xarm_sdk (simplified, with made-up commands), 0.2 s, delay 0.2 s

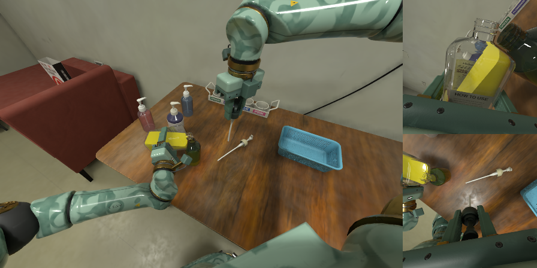R 448 -229 278, -1 0 -100, 18 -98 0, 29. L 550 -38 133, 95 -30 -3, -12 -28 -95, 72. Base. Head -20 48. Camera 168 -27 555, 63 -23 -74, -34 -94 0
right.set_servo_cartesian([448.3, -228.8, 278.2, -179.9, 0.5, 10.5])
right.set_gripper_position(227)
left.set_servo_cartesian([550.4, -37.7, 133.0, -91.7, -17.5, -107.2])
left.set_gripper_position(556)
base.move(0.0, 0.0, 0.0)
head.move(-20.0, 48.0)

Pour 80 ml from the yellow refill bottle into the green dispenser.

right.set_servo_cartesian([448.1, -228.9, 278.3, -179.9, 0.5, 10.5])
right.set_gripper_position(187)
left.set_servo_cartesian([549.9, -36.0, 137.5, -91.3, -14.5, -107.3])
left.set_gripper_position(513)
head.move(-19.9, 47.9)
